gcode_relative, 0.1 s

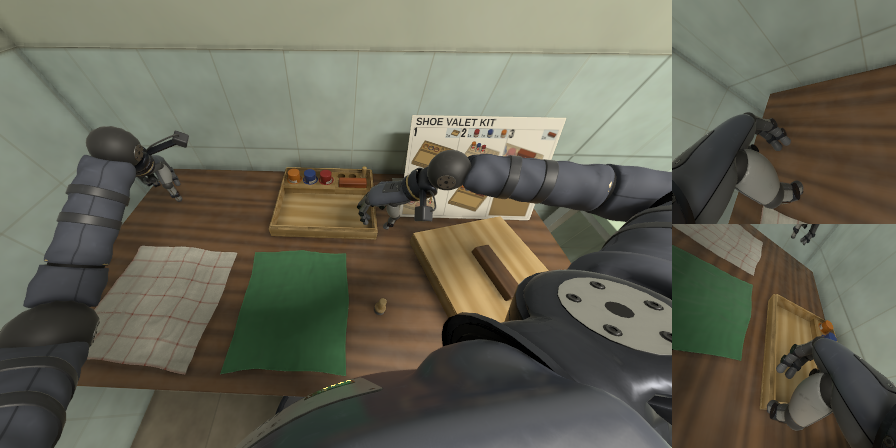R 419 -267 123, 2 0 -100, 72 69 1, 38, tips 15 20 124, 24 73 125, 6 74 125, -10 40 66, -22 39 59. L 710 209 155, 1 0 -100, -98 -20 -1, 51, tips 15 -14 124, 24 -79 125, 7 -80 126, -10 -40 66, -21 -40 59. Base. Head -22 52. Camera 120 -29 584, 57 -23 -79, -38 -92 0

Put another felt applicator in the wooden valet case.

T1 G91 G1 X-9.8 Y3.9 Z0.1 A0.0 B-0.1 C4.1 S38.1
T2 G91 G1 X0.0 Y0.0 Z0.0 A0.0 B0.0 C0.0 S50.8
